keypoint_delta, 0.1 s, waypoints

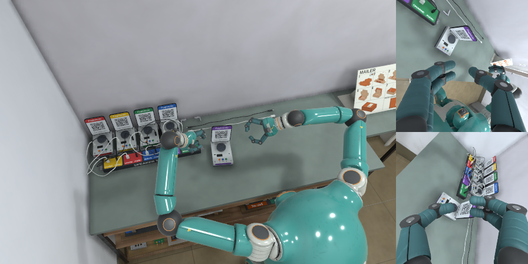R 226 1085 788, -83 55 5, -39 -64 66, 25, tips 0 -22 130, 12 20 131, -12 20 131. L -1 1032 712, 49 72 48, 56 -69 46, 24, tips 0 21 145, 12 -20 146, -12 -20 146. Base. Camera 1388, -1 80 59, 100 1 0

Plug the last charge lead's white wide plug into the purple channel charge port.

R499500499502503499499498505t500500500i500500500m500500500 L499500500503498503498504498t500499500i500500500m500501500 B500470528
